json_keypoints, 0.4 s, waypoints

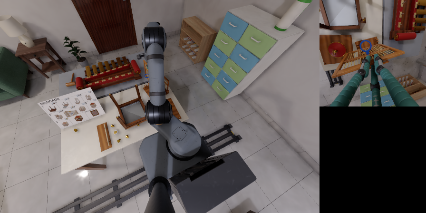R 699 -80 408, 27 4 -96, 73 64 23, 14. Base. Camera 1 141 1054, 45 -20 -87, -41 -91 0
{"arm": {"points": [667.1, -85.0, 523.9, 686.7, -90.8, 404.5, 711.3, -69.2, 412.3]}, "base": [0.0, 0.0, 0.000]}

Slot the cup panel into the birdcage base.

{"arm": {"points": [649.4, -58.7, 588.4, 672.8, -54.7, 470.4, 684.7, -39.3, 474.9]}, "base": [0.0, 0.1, 0.000]}
